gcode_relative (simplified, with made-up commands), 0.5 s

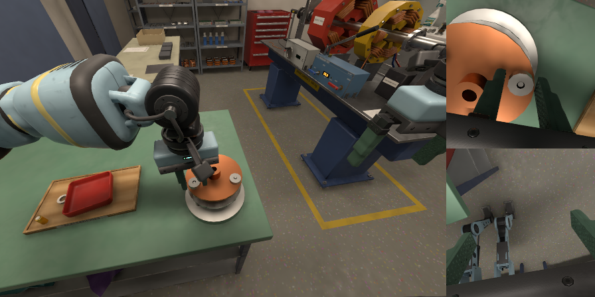R 376 -300 232, -1 0 -100, 0 -100 0, 110. L 410 57 124, -1 -1 -100, -22 98 0, 35. Base. Camera 189 -3 449, 71 -2 -70, -3 -100 0

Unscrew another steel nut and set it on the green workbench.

T2 G91 G1 X-0.2 Y0.0 Z0.4 A0.0 B-0.1 C-19.1 S34.9
